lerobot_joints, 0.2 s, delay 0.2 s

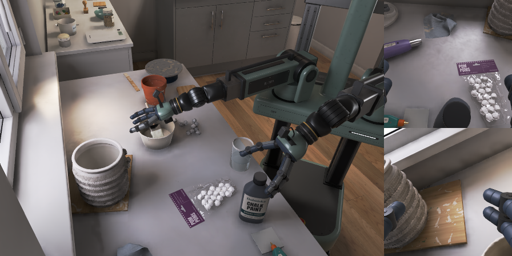R joints 38 87 45 143 23 -31, 556 -637 151, 57 -74 -35, -82 -49 -30, 90, tips 0 -59 146, 12 48 147, -12 49 147. L joints -21 104 129 24 -56 61, 681 -163 239, 55 -58 -61, -72 -70 1, 126, tips 0 75 145, 12 -74 147, -12 -74 147. Torso joints 488. Camera 1303 -96 853, -72 -30 -62, -41 91 3
{"right_j1.pos": 37.9, "right_j2.pos": 87.4, "right_j3.pos": 44.6, "right_j4.pos": 142.6, "right_j5.pos": 22.6, "right_j6.pos": -31.4, "right_grip.pos": 71, "right_thumb_x.pos": 0.0, "right_thumb_y.pos": -58.7, "right_thumb_z.pos": 145.9, "right_index_x.pos": 11.5, "right_index_y.pos": 47.7, "right_index_z.pos": 146.6, "right_middle_x.pos": -11.5, "right_middle_y.pos": 49.0, "right_middle_z.pos": 146.6, "left_j1.pos": -21.1, "left_j2.pos": 103.7, "left_j3.pos": 128.6, "left_j4.pos": 24.1, "left_j5.pos": -56.5, "left_j6.pos": 61.1, "left_grip.pos": 100, "left_thumb_x.pos": 0.0, "left_thumb_y.pos": 75.1, "left_thumb_z.pos": 145.3, "left_index_x.pos": 11.5, "left_index_y.pos": -74.4, "left_index_z.pos": 146.6, "left_middle_x.pos": -11.5, "left_middle_y.pos": -74.1, "left_middle_z.pos": 146.6, "t1.pos": 487.6}

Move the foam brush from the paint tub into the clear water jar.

{"right_j1.pos": 38.7, "right_j2.pos": 93.8, "right_j3.pos": 24.0, "right_j4.pos": 142.7, "right_j5.pos": 48.2, "right_j6.pos": -17.6, "right_grip.pos": 47, "right_thumb_x.pos": 0.0, "right_thumb_y.pos": -44.4, "right_thumb_z.pos": 145.4, "right_index_x.pos": 11.5, "right_index_y.pos": 28.7, "right_index_z.pos": 146.6, "right_middle_x.pos": -11.5, "right_middle_y.pos": 30.1, "right_middle_z.pos": 146.6, "left_j1.pos": -12.0, "left_j2.pos": 109.9, "left_j3.pos": 96.8, "left_j4.pos": 24.5, "left_j5.pos": -64.7, "left_j6.pos": 60.1, "left_grip.pos": 100, "left_thumb_x.pos": 0.0, "left_thumb_y.pos": 75.3, "left_thumb_z.pos": 145.2, "left_index_x.pos": 11.5, "left_index_y.pos": -74.3, "left_index_z.pos": 146.1, "left_middle_x.pos": -11.5, "left_middle_y.pos": -73.4, "left_middle_z.pos": 146.6, "t1.pos": 487.6}
